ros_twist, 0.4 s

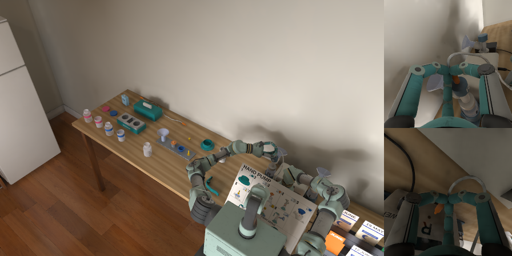R 537 14 43, 6 8 -99, -9 99 7, 1, tips 0 -9 133, 8 5 132, -6 5 131. L 679 139 228, 56 -82 -8, -81 -57 14, 0, tips 0 12 131, 6 -2 134, -4 -3 134. Base. Camera -581 -174 1468, 60 44 -67, 60 -80 1

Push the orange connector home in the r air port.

right_twist: {linear: {x: 0.000, y: 0.000, z: 0.000}, angular: {x: 0.00, y: 0.00, z: 0.00}}
right_gripper: {position: 0.000}
right_thumb: {thumb_x: 0.000, thumb_y: 0.000, thumb_z: 0.000}
right_index: {index_x: 0.000, index_y: 0.000, index_z: 0.000}
right_middle: {middle_x: 0.000, middle_y: 0.000, middle_z: 0.000}
left_twist: {linear: {x: -0.001, y: 0.002, z: -0.026}, angular: {x: 0.00, y: 0.00, z: 0.00}}
left_gripper: {position: 0.031}
left_thumb: {thumb_x: 0.000, thumb_y: 0.000, thumb_z: 0.000}
left_index: {index_x: 0.000, index_y: 0.000, index_z: 0.000}
left_middle: {middle_x: 0.000, middle_y: 0.000, middle_z: 0.000}
cmd_vel: {linear: {x: 0.000, y: 0.000}, angular: {z: 0.000}}
